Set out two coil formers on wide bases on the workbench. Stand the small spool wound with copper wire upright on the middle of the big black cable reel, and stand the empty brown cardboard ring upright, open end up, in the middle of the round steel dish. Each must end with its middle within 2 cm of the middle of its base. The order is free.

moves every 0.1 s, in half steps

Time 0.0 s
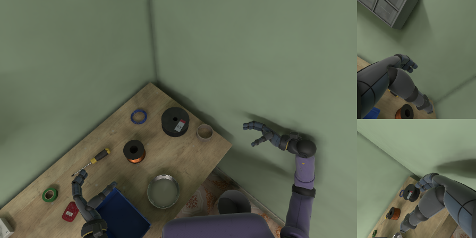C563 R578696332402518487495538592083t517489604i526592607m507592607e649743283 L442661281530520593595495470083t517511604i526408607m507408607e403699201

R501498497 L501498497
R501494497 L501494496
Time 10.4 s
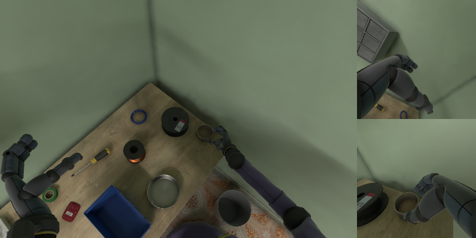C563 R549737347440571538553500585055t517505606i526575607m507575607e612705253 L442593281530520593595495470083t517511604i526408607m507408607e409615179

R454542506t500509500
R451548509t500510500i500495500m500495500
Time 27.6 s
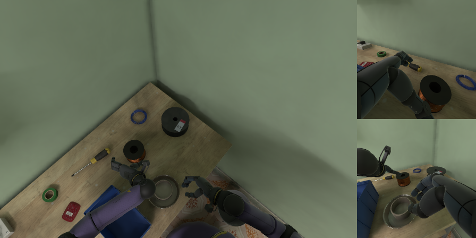C563 R513720281431571485479500598018t517523606i526557606m507557606e609727238 L452731315503572569600500496083t517531591i526387592m507387592e420688234

L510536537
L509542543503500501500e535536518
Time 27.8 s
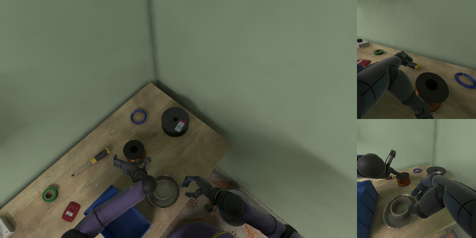C563 R513720281431571485479500598018t517523606i526557606m507557606e609727238 L453736319503572569600500496083t517531590i526387592m507387592e423690236

L508540539e535536516
L506534532
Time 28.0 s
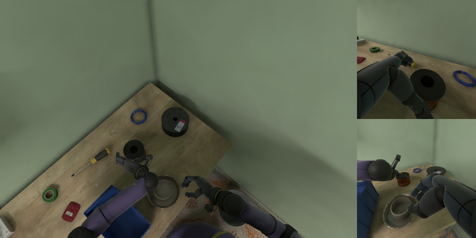C563 R513720281431571485479500598018t517523606i526557606m507557606e609727238 L453740323502571570600500496083t517531590i526387592m507387592e426695238

L505526530
L504526526
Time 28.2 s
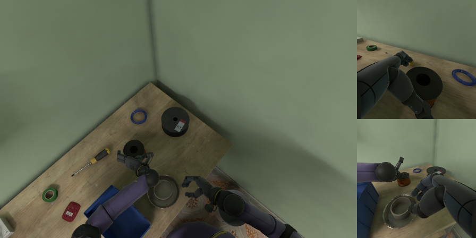C563 R513720281431571485479500598018t517523606i526557606m507557606e609727238 L454744327502571570600501496083t517531590i526387592m507387592e429696240

L503524524
L502520520e525522505
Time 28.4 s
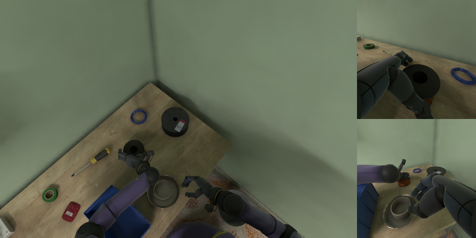C563 R513720281431571485479500598018t517523606i526557606m507557606e609727238 L454746329502571570600501496083t517531590i526387592m507387592e431698241

L501510510e516520499
hold
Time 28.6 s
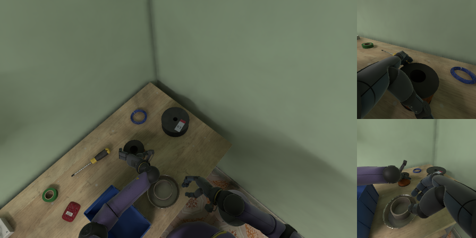C563 R513720281431571485479500598018t517523606i526557606m507557606e609727238 L454748330502571570600501496083t517531590i526387592m507387592e433700241

hold
L503498501t500497502i500503503m500503503
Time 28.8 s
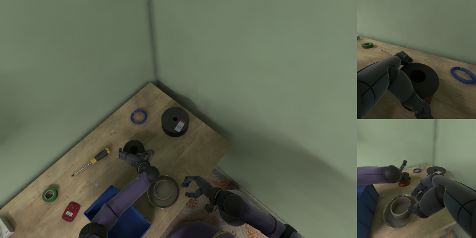C563 R513720281431571485479500598018t517523606i526557606m507557606e609727238 L454748330502571570600501496083t517531590i526387592m507387592e433700241

L501502504t500496502i500503502m500502501
Lt500498502i500504504m500504504
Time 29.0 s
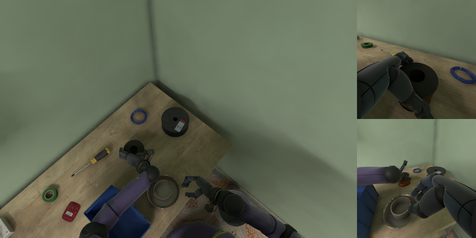C563 R513720281431571485479500598018t517523606i526557606m507557606e609727238 L454748331502571570600501496083t517529592i526389594m507389594e434700241

Lt500497503i500505504m500505504
hold
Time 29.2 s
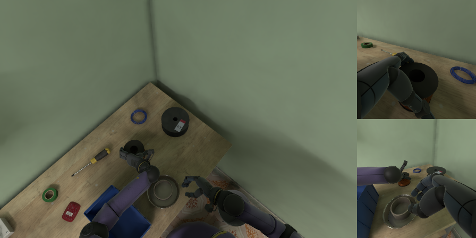C563 R513720281431571485479500598018t517523606i526557606m507557606e609727238 L454748331502571570600501496083t517527593i526392596m507392596e434700241

Lt500498502i500505504m500505504
Lt500498502i500505504m500501500
Li500501500m500499499
Lt500497502
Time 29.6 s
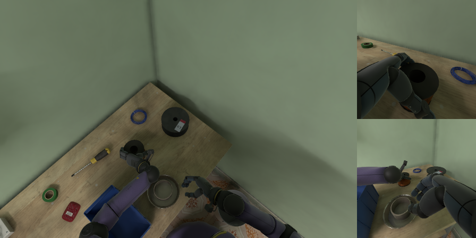C563 R513720281431571485479500598018t517523606i526557606m507557606e609727238 L453748331502571570600501496083t517525596i526394598m507394598e434700241

Lt500497502i500500499
Lt500496502
Lt500497502i500500501
Lt500497502i500499500
Li500500501
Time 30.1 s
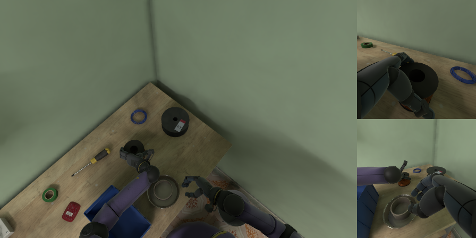C563 R513720281431571485479500598018t517523606i526557606m507557606e609727238 L454748331502571570600501496083t517520599i526392597m507392597e434700241

Lt500499501i500501500
hold
Lt500499501i500504502m500502501
Lt500490504i500511505m500506503
Lt501479507i500519506m500510504
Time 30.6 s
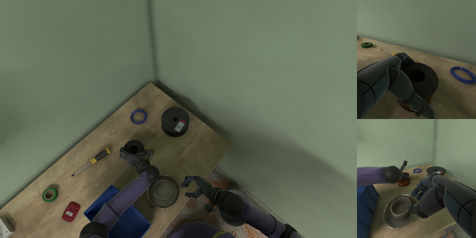C563 R513720281431571485479500598018t517523606i526557606m507557606e609727238 L453748331502571570600501496083t517518600i526394598m507394598e434700241

Lt501475506i500522505m500511503
Lt501477505i500521505m500510503
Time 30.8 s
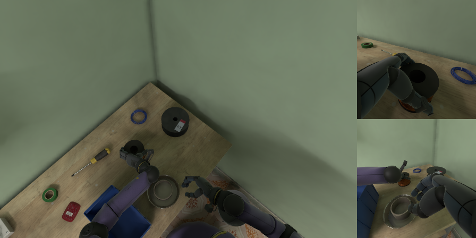C563 R513720281431571485479500598018t517523606i526557606m507557606e609727238 L453748331502571570600501496083t517512602i526397599m507397599e434700241

Li500521505m500511504
Li500521505
Li500521505
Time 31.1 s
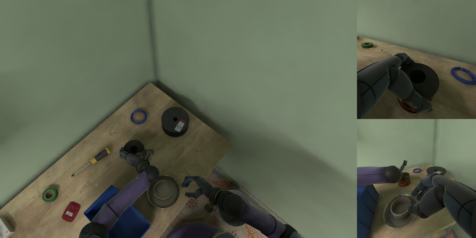C563 R513720281431571485479500598018t517523606i526557606m507557606e609727238 L453748331502571570600501496083t517509603i526398599m507398599e434700241

Li500521504
hold
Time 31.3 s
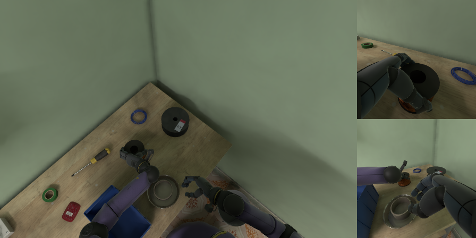C563 R513720281431571485479500598018t517523606i526557606m507557606e609727238 L453748331502571570600501496083t516509603i526399600m507399600e434700241

hold
L506490498
L506482498499502498500
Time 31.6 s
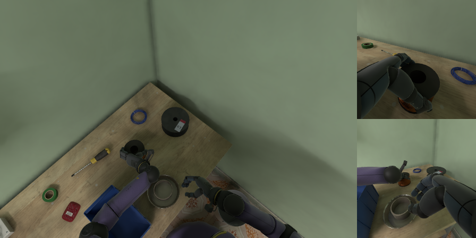C563 R513720281431571485479500598018t517523606i526557606m507557606e609727238 L453748331502572570600501496083t516509603i526399600m507399600e434700241

L504470499499504498500
L503458501502508499500
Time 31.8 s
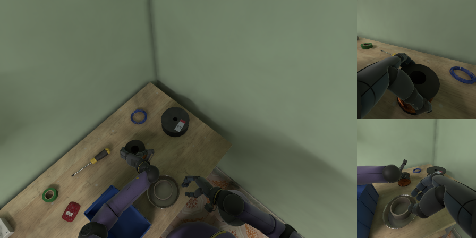C563 R513720281431571485479500598018t517523606i526557606m507557606e609727238 L454747331503572569600500495083t515510603i526400600m507400600e433700241

L511446509502512499500
L524438517500516500500t504481504
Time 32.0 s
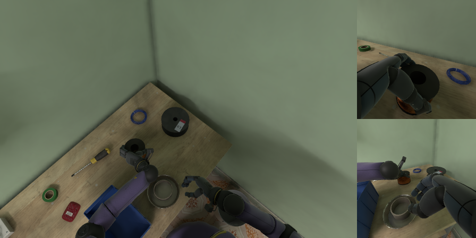C563 R513720281431571485479500598018t517523606i526557606m507557606e609727238 L455742332507572570600500491083t514510603i526400600m507400600e431698241

L543434530501522502500
L555434541503526501500e515474533
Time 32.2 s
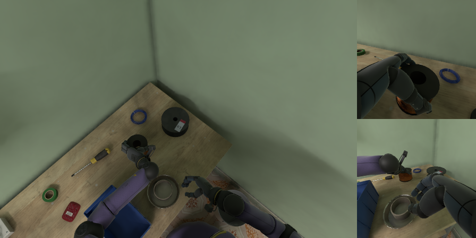C563 R513720281431571485479500598018t517523606i526557606m507557606e609727238 L459736335511572569599500483083t515510603i526400600m507400600e432696243

L564432549502528499500e523470541
L565434553500528500500t505480504e530472541
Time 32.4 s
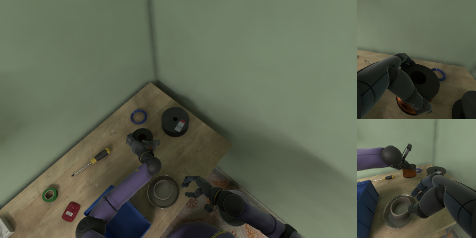C563 R513720281431571485479500598018t517523606i526557606m507557606e609727238 L465730341519571567596500473083t515510603i526400600m507400600e434693247

L569446554500528500500e539478542
L574458556503528501500e545480544
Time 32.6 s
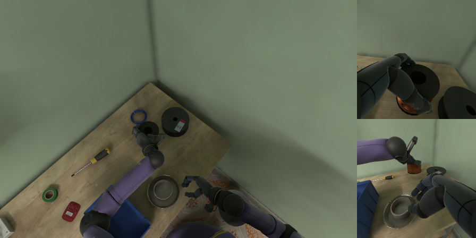C563 R513720281431571485479500598018t517523606i526557606m507557606e609727238 L471726346524572565594500466083t516510603i526400600m507400600e437690251

L577470559503528501500e554482546
L578478561500528500500e563484545
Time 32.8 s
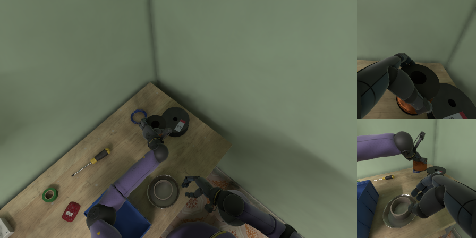C563 R513720281431571485479500598018t517523606i526557606m507557606e609727238 L481722354532572562589501453083t516510603i526400600m507400600e443688256

L576488560500528500500e568484542
L574494561502528499500e575484539
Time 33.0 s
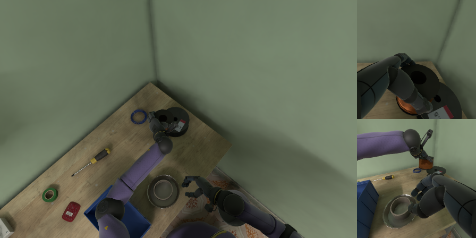C563 R513720281431571485479500598018t517523606i526557606m507557606e609727238 L487722360537572559585500447083t516510603i526400600m507400600e450687260

L565498553502524499500e575486533
L552502540502518499500e569488526
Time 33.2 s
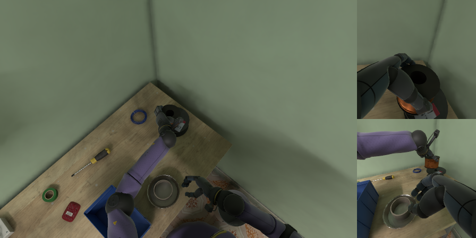C563 R513720281431571485479500598018t517523606i526557606m507557606e609727238 L495722367543572555579500438083t516510603i526400600m507400600e458685264

L538504528503514501500e559490519
L526502517502510499500e546492513
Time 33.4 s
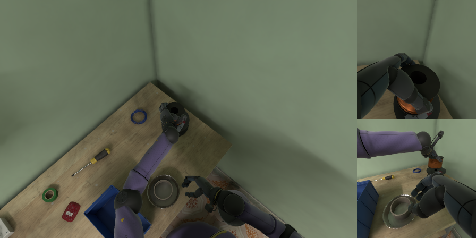C563 R513720281431571485479500598018t517523606i526557606m507557606e609727238 L501724372547572552574500432083t516510603i526400600m507400600e464684266

L513498507500504500500e528494508
Le514496504
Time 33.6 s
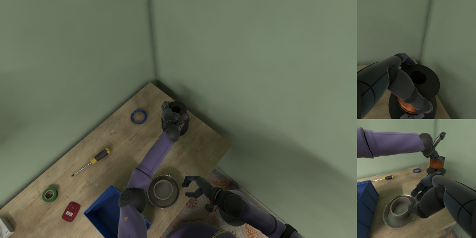C563 R513720281431571485479500598018t517523606i526557606m507557606e609727238 L503725373548572551572500431083t516510603i526400600m507400600e467684266

hold
hold
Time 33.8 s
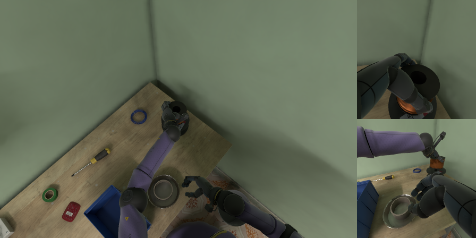C563 R513720281431571485479500598018t517523606i526557606m507557606e609727238 L503725373548572551572500431083t516510603i526400600m507400600e467684266

hold
hold
hold
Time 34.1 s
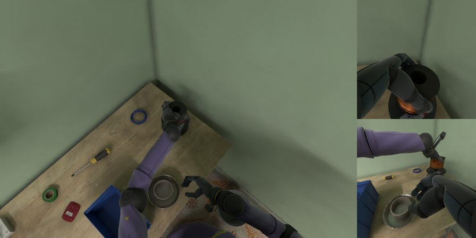C563 R513720281431571485479500598018t517523606i526557606m507557606e609727238 L503725373548572551572500431083t516510603i526400600m507400600e467684266

hold
hold
L495500491
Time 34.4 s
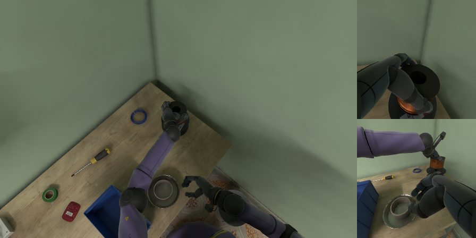C563 R513720281431571485479500598018t517523606i526557606m507557606e609727238 L503725373548572551572500431083t516510603i526400600m507400600e467684266

L493508490
L491512490
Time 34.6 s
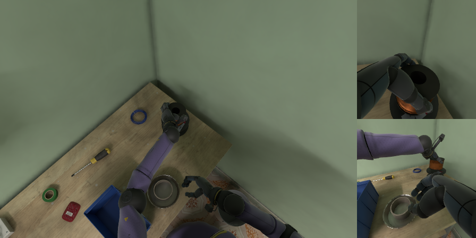C563 R513720281431571485479500598018t517523606i526557606m507557606e609727238 L502727372548572551572500431083t516510603i526400600m507400600e466685266

L493512492
L496512493
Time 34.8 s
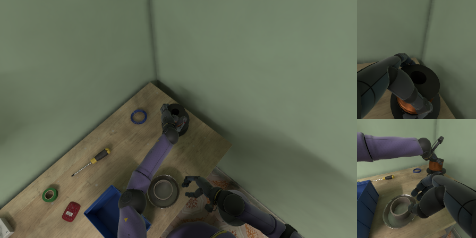C563 R513720281431571485479500598018t517523606i526557606m507557606e609727238 L501729372548572550572500431083t516510603i526400600m507400600e466686265

L499508496
L501500497
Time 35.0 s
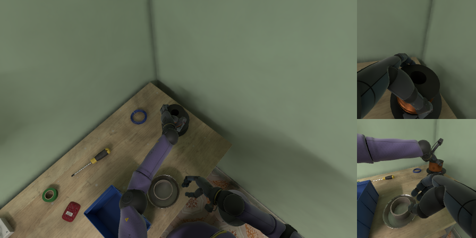C563 R513720281431571485479500598018t517523606i526557606m507557606e609727238 L501731372548572550572500431083t516510603i526400600m507400600e467687265

L503498495t506484504i499514503m499505502
L502496493t500495501i500504501m500502500
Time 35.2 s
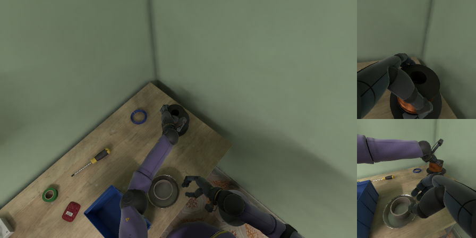C563 R513720281431571485479500598018t517523606i526557606m507557606e609727238 L502731372548572551572500431083t517511603i526400600m507400600e467687265

L504494492t500501499i500499499m500499499
L504494492t499503499i500497498m500497498
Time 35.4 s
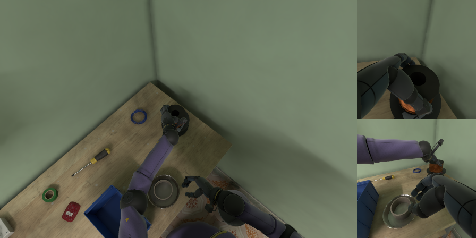C563 R513720281431571485479500598018t517523606i526557606m507557606e609727238 L502730372548571551572500431083t516512602i526399600m507399600e467687265

L504496492t505506497i500495496m500495496
Lt501515491i500489492m500490492
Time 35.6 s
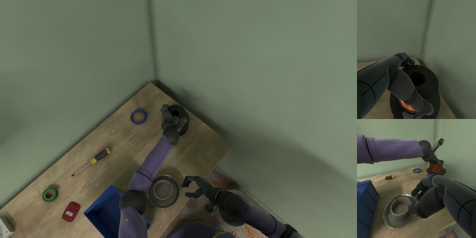C563 R513720281431571485479500598018t517523606i526557606m507557606e609727238 L502730371548571551572500431083t518515601i526396597m507396597e467687265

Lt499515490i500491494m500488491
Lt497512492m500492495
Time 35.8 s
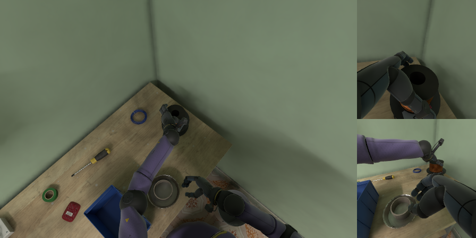C563 R513720281431571485479500598018t517523606i526557606m507557606e609727238 L502731371548572551572500431083t518524597i526390593m507390593e467687265

Lt499505495m500497499
Lt500503496
Lt501502497
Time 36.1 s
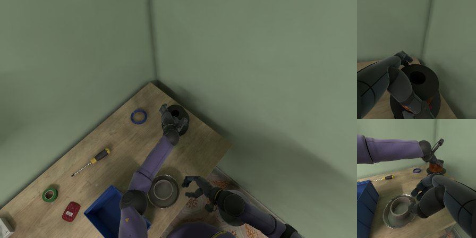C563 R513720281431571485479500598018t517523606i526557606m507557606e609727238 L502731371548572551572500431083t516529592i526387592m507387592e467687265

L495488491
L488472481
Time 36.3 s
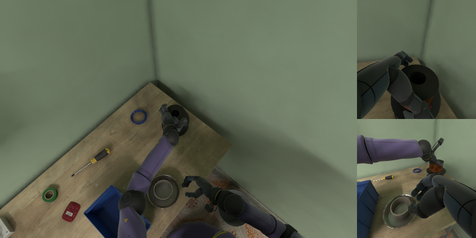C563 R514720281431571485479500598018t517523606i526557606m507557606e609727238 L502729370548572551572500431083t517530590i526387592m507387592e466687265

L477456474e445488492
L473448469
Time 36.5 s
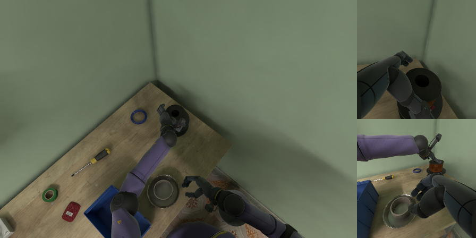C563 R513720281431571485479500598018t517523606i526557606m507557606e609727238 L499725367548572551573500431083t517530590i526387592m507387592e459686264

L471438467
L470424465
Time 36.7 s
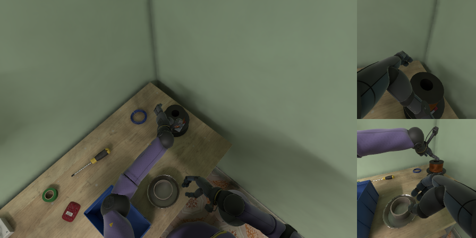C563 R513720281431571485479500598018t517523606i526557606m507557606e609727238 L496718364548572551573500431083t517530590i526387592m507387592e453685262

L472416465
L472414465e450464488
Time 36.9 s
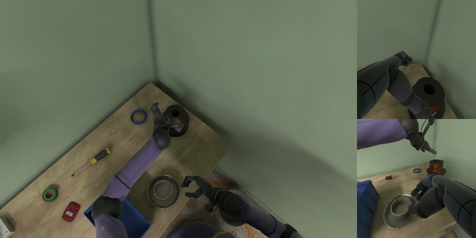C563 R513720281431571485479500598018t517523606i526557606m507557606e609727238 L493709361548571551573500431083t517530590i526387592m507387592e447682261

L476424470e460464492
L483444478
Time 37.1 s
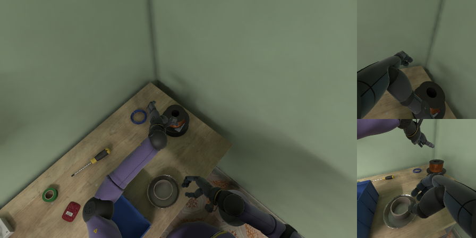C563 R513720281431571485479500598018t517523606i526557606m507557606e609727238 L490701358548571551573500431083t517531590i526387592m507387592e441678259

L491466486
L498482492500502500500
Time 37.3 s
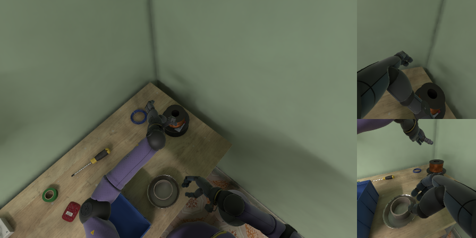C563 R513720281431571485479500598018t517523606i526557606m507557606e609727238 L489699357548572551573500431083t517531590i526387592m507387592e440677259

hold
hold
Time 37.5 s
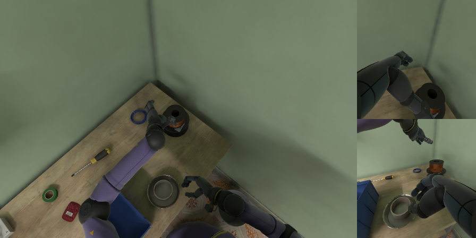C563 R513720281431571485479500598018t517523606i526557606m507557606e609727238 L489698357548572551572500431083t517530590i526387592m507387592e439676258

L502498499
hold
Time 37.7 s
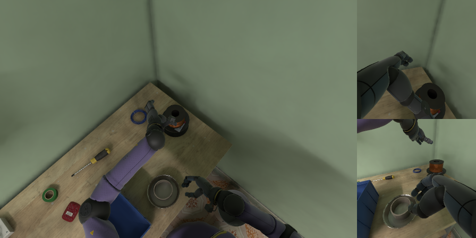C563 R513720281431571485479500598018t517523606i526557606m507557606e609727238 L489699357548572551572500431083t517531590i526387592m507387592e439676258

hold
hold
